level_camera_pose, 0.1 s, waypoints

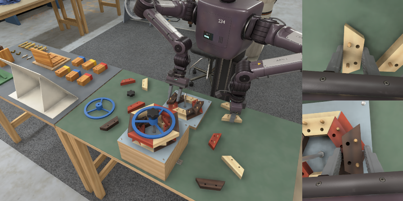R 80 767 902, -22 91 -34, -85 0 53, 41. L 361 805 774, 0 100 0, 24 0 97, 32. Base. Camera 822, -4 65 76, 100 5 0
R520692475478591466415500553041 L590701444500600500524500597032 B500500500

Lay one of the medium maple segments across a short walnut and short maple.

R520690475478591466415500553041 L590699443500600500523500597022
